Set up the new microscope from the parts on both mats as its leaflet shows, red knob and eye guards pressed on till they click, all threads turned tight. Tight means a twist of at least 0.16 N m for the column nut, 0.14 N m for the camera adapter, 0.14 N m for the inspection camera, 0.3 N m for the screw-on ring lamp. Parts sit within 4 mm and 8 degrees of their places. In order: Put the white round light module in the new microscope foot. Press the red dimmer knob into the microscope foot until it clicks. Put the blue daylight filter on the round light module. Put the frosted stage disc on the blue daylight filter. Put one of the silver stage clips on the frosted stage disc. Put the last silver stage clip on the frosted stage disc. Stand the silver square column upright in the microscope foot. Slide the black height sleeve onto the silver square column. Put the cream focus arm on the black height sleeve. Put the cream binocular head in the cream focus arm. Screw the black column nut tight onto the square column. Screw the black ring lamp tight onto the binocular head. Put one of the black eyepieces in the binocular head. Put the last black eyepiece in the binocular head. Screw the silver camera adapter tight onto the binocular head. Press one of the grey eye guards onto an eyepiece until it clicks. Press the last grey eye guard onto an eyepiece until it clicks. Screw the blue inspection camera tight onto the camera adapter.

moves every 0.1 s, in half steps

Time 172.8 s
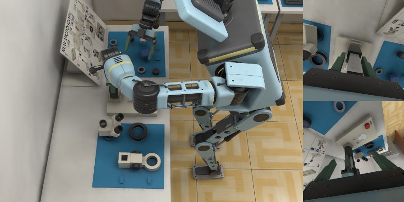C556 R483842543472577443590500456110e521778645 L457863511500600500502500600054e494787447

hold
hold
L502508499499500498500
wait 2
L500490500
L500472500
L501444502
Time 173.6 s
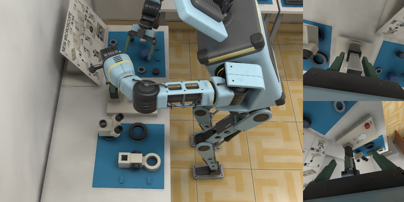C556 R483843543472577443590500456110e520778645 L457860511500600499502501600054e494786447

L503424501e507454495
L501404497
L502392492500500500540
L506386484500500500540
L510386472499500498534
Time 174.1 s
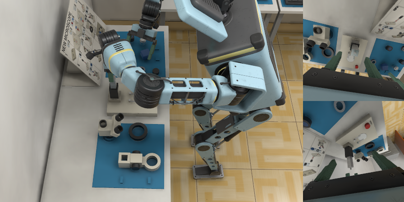C556 R483842543472577443590500456110e521779645 L457834509499600499502501600076e497772444

L517396450
L524416428
L531458407e541478414
L536496393e546498401
L538528392e548518400
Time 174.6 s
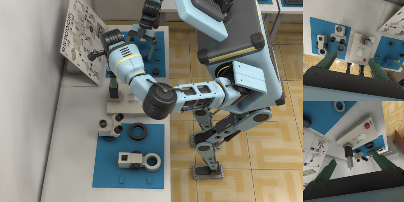C556 R483842543472577442590500456110e521778645 L464816488500600499502501600096e507764424

L536550396e550530406
L533564403e549538416
L531572407501500497500e552544421
L530578409e552546431
L528580413e553542440
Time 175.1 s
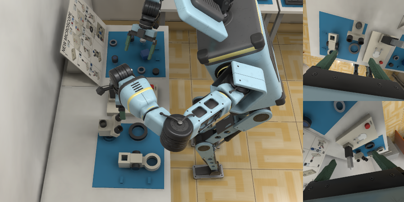C556 R483842543472577443590500456110e521778645 L473834460501600500502500600096e521775401

L529584418
L528588420
L526590422
L525590423
L522588429
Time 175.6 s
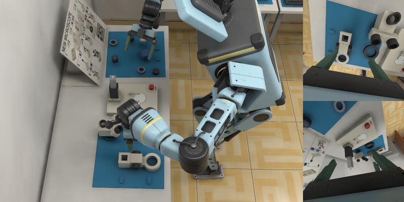C556 R483842543472577443590500456110e521778645 L480858438501600500502500600096e535787388

L520582440
L513564459
L507542478e508506497
L502518492
L500504500
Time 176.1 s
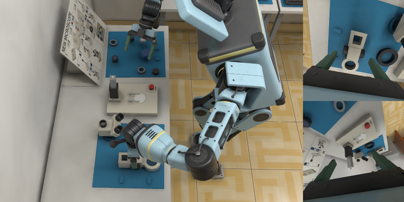C556 R483842543472577443590500456110e521778645 L483873428501600500502500600096e540792385

hold
L500500500
hold
hold
L500516500
L499536503
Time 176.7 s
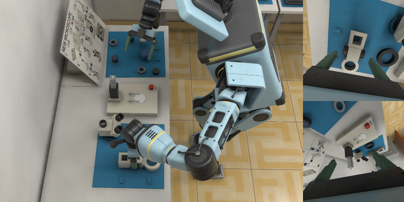C556 R483842543472577443590500456110e520778645 L483875429501600500502500600096e540792385

L499556503
L498562501
L500552500501500502500
L500532500
L500514500
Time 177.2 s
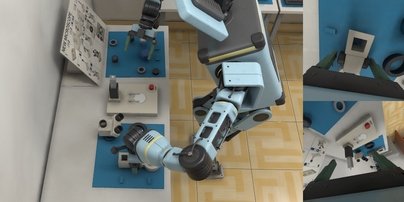C556 R483843543472577443590500456110e520778645 L483888429501600500502500600096e537797387

hold
hold
L500500500500500500460
L500500500500500500460
L500500500500500500460
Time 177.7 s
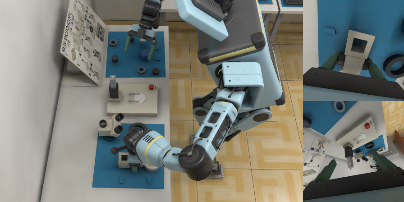C556 R483842543472577443590500456110e520778645 L483889429500600500502500600079e537797387

L500500500500500500460
L500500500500500500490
L502500499500500500490
L500500500500500500490
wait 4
L500484500
L501462502
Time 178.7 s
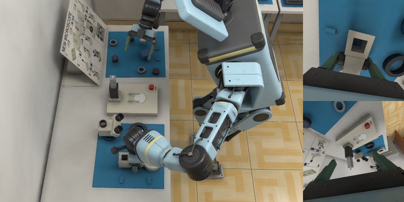C556 R483843543472577443590500456110e520778645 L484887429501600500502500600079e537797387

L497426509e510472493
L495398521e508464494
L491386537e497466502
L488388554e482464510
L487400569e461462524
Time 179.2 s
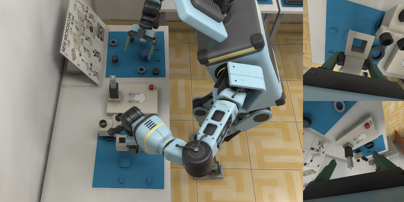C556 R483843543472577443590500456110e521779645 L482860438500600500502500600079e537788387

L483406582e449460532
L480416596e437458546
L480432603e430462557
L477440608e429462566
L478448609e431462573
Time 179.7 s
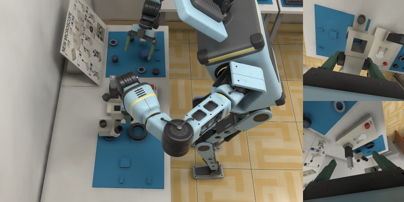C556 R483843543472577443590500456110e520779645 L476841466501600500502500600079e520778400

L477456612
L478464617
L476472618
L476480618
L479490611500500500500e457486597
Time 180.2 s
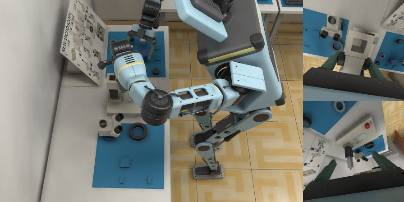C556 R483843543472577443590500456110e520778645 L470833498501600499502501600079e503772426

L482498597
L487506567
L494512533
L497508509
L497502499
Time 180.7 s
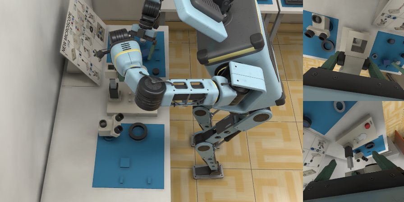C556 R483843543472577443590500456110e521779645 L468836511501600499502501600079e498772441

L499498498
hold
hold
hold
L502508499
L502520499
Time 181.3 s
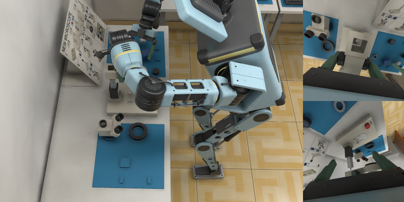C556 R483842543472577443590500456110e521779645 L468837510501600499502501600079e498772441

L502524499
L503522501503498501500
L501518502
L500512500500500500500
hold
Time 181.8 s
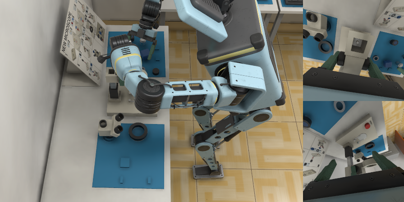C556 R483843543472577443590500456110e521779645 L468843510501600500502500600079e497776440

L500500500
hold
hold
L500514500
L500534500
L502556499
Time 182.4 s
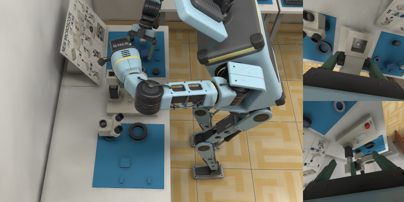C556 R483843543472577443590500456110e521779645 L468849510500600500501500600079e497778440

L502564499
L502550499
L500528500
hold
L500500500
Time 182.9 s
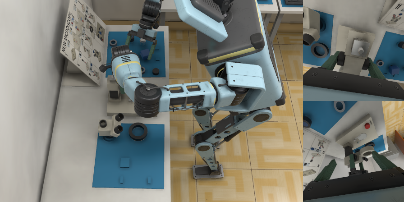C556 R483842543472577443590500456110e521779645 L468858510500600500502500600079e496784441

hold
hold
L500504500500500500516
hold
hold
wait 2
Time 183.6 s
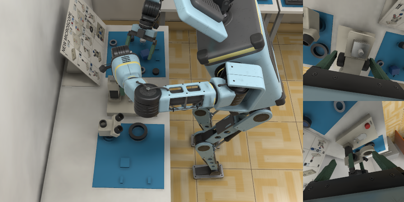C556 R483843543472577443590500456110e521779645 L468859510500600500502500600095e496784441

hold
L500484500e501486502
L500466500e505472497
L502446499e507466495
L499432496500500500480e509464492
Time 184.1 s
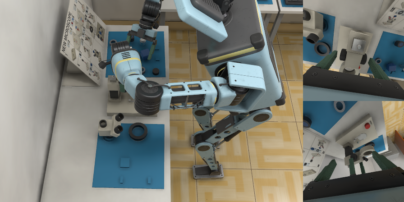C556 R483842543472577443590500456110e521779645 L468850510500600500502500600095e496779441

L493422483e513466479
L487428463e515470473
L474456433
L463488407
L460522394499500498500
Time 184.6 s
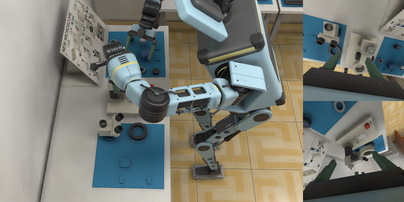C556 R483843543472577443590500456110e521779645 L461838493500600500501500600075e501774430

L460542394499502498500
L463558399
L466566407
L469572419e513534469
L474572433e508532480
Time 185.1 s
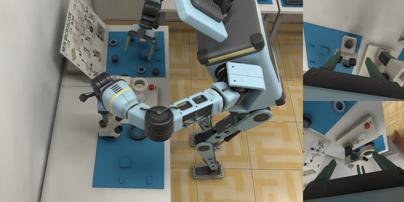C556 R483843543472577443590500456110e521779645 L452856468501600500502500600075e506784417

L485558460e503526491
L495538482
L497518495
hold
hold
L501500502
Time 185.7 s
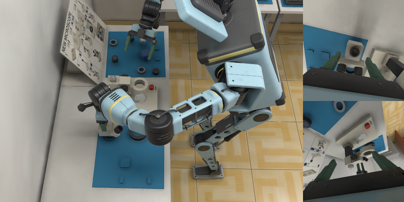C556 R483843543472577443590500456110e521778645 L450863464501600500502500600075e506788416

hold
L500500500
hold
hold
L500512500
L500528500
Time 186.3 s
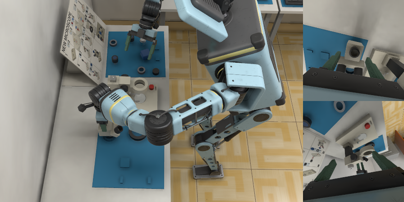C556 R483842543472577443590500456110e521778645 L450865464501600500502500600075e506789416

L500548500
L502560499
L502558499
L500548500498500501500
L501536502
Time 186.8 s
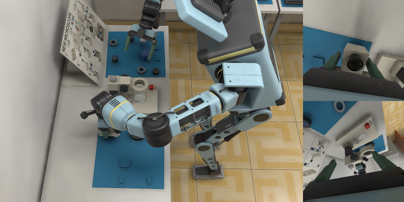C556 R483843543472577443590500456110e521778645 L451880464501600499502501600075e504796418

L500524500
L500512500
hold
hold
L500500500500500500460
L500500500500500500460
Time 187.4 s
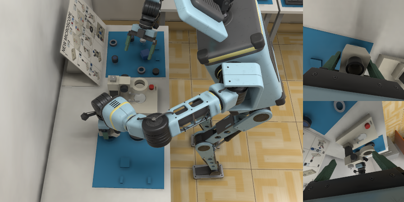C556 R483842543472577443590500456110e521778645 L451882464501600499502501600069e504798418

L500500500500500500460
L500500500500500500460
L500500500500500500490
L500500500500500500490
L500500500500500500490
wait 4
L500486500
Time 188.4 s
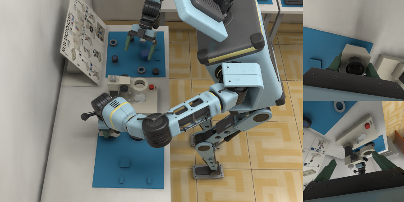C556 R483843543472577443590500456110e521778645 L451882464501600500502500600057e504797418

L500468500
L501440504
L508416512e503454493
L518400526e504446495
L529394539e504444499
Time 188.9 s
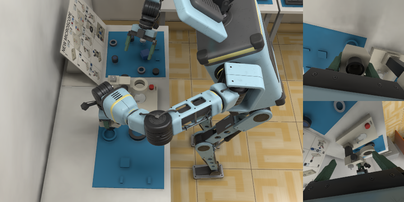C556 R483843543472577443590500456110e521779645 L453863468500600500502500600057e506789416

L538398552
L544406562
L552416569500500500500
L555422574
L560432580500500500500
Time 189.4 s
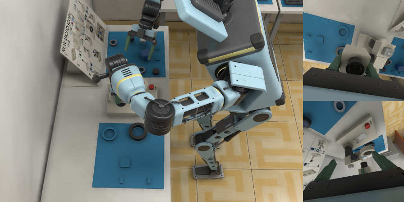C556 R483843543472577443590500456110e520778645 L467840486499600499502501600057e506776419

L563440585e489456541
L566456590500500500500e485464549
L565474589501498502500e482474556
L555506577e482488551
L541532557e481504547
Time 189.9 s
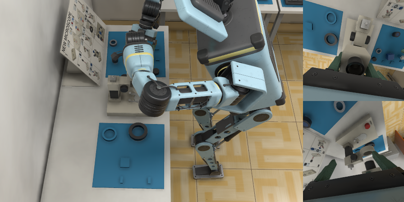C556 R483843543472577443590500456110e520778645 L483835508497600499501501600057e502768433

L521538531
L508532512
L503516501
hold
hold
hold
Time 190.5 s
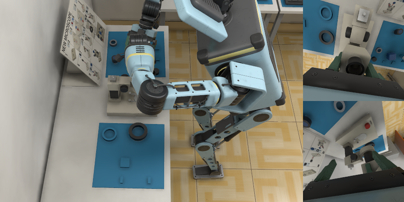C556 R483842543472577443590500456110e521778645 L485841510498600500501500600057e500771436

L500496500
hold
hold
L502504499
L503514498500502500500
L502516499
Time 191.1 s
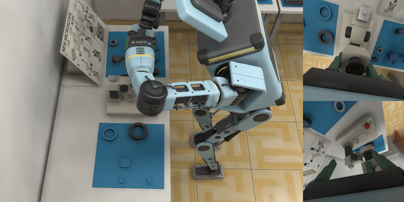C556 R483843543472577443590500456110e521778645 L485844510497600500502500600057e499773436

L500512500
L500506500
hold
hold
hold
L500504500
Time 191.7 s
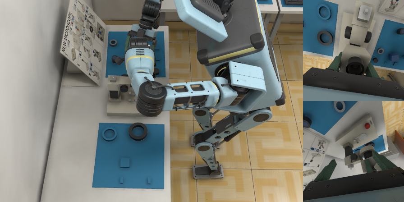C556 R483843543472577443590500456110e521778645 L485846510497600500502500600057e499774436

L500516500
L500528500
L500532500
L500526500
L500514500
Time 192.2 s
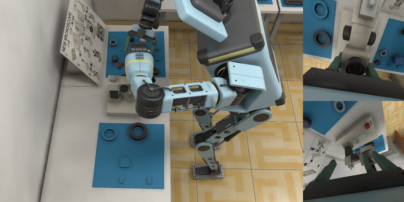C556 R483843543472577443590500456110e521778645 L485854510497600500502500600057e498778437

L500502500
hold
hold
L500504500500500500518
hold
hold
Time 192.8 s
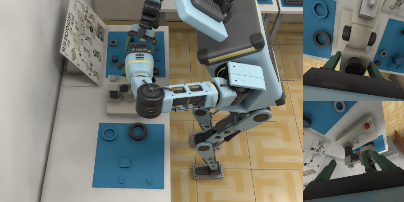C556 R483843543472577443590500456110e521778645 L485854510497600500502501600075e497778437

hold
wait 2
R504496502503502498500 L502484499
R509498506508506497460 L503466501
R521520513516512492460 L503446501e507468495
R532548522526518485460 L501434497499502503534e513458494
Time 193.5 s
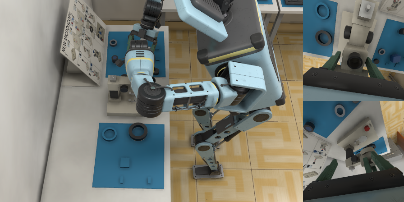C556 R486844545472581449587500452095e520777644 L486847510497600500502500600075e499775436

R542576530536524478460 L489430488502516513500e519456482
R551596533541530475470 L476436475502532525500
R553600532539530471500e451520439 L461446464507548539500
R553600532537528470500e453528438 L454460457514560549500
R549594529531526471500e461536442 L452470458520566551500
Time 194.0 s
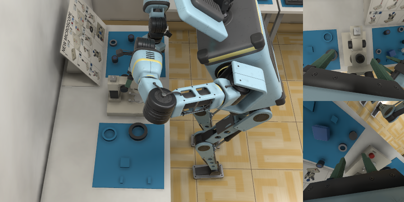C556 R499869553487598486572500430050e508781630 L477831503471595512537499593109e507768421

R542582522525522476500 L456478460525566548500
R527554515516514484500 L462482465530560540500
R513532508509506492500 L468486471530554533500
R505520504504502495500 L474488476529546529500e562544438
L479490480526538521500
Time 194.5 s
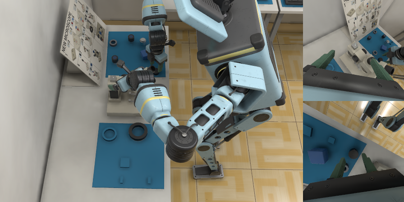C556 R506883557500600501563501422050e503789623 L467827494459569560582499557109e528783393

R500502500 L482490481523534516500
L483492482523532513500
L483494482523530513500e517558486
L483496482525530512500e510572493
L488496482526532509500e503570501
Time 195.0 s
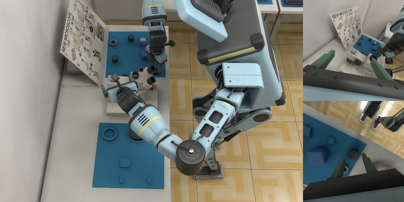C556 R506883557500600501563500422050e503789623 L463825489472551582594498533109e532796390

L488492482527534508500e497570509
L488492482529536507500
L485494479535542505500
L485494474541548503500
L488492479537542501500
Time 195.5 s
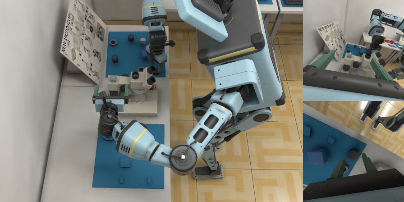C556 R506883557500600501563500422050e503789623 L459823483505521598600498495109e526813397

L494494492524530500500
L500496500512516499500
L501498502504506499500
hold
hold
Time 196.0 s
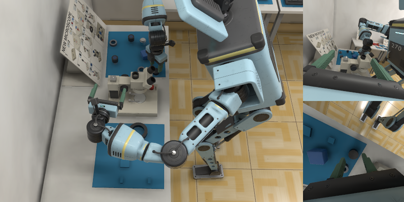C556 R506883557500600501563500422050e503789623 L458822481520508598598500480109e520817403

hold
R501518502500502500500
R501538502
R500542500
R500534500
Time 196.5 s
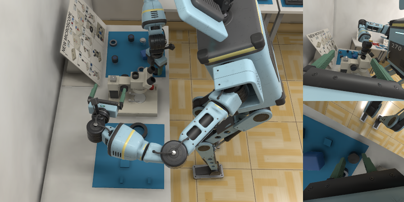C556 R506890557500600501563500422050e502794622 L458822482520509598598500480109e520817403

R500520500
hold
hold
R500498500500500500460
R500500500500500500460
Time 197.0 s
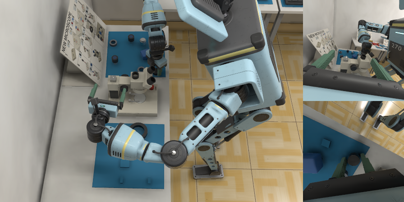C556 R506892557500600501563500422037e502795621 L458822482520509598598500480109e520817403

R500500500500500500460
R500500500500500500490
R500500500500500500490
R500500500500500500490
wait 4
R500482500
R499460498
R493428493 L500500500
